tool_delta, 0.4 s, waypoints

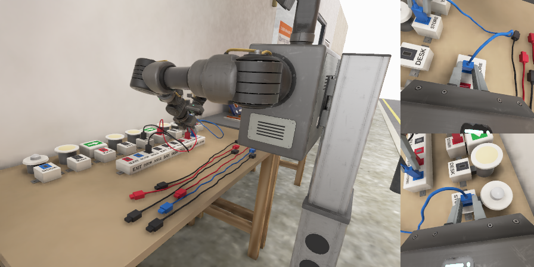R -58 334 1350, -41 72 -56, -82 -3 57, 23. L -17 333 1157, 39 71 58, 83 1 -56, 23. Base. Camera 400, 2 28 96, 100 -7 0

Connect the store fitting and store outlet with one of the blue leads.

R491501511501498501477 L490499512498497499477 B500500500
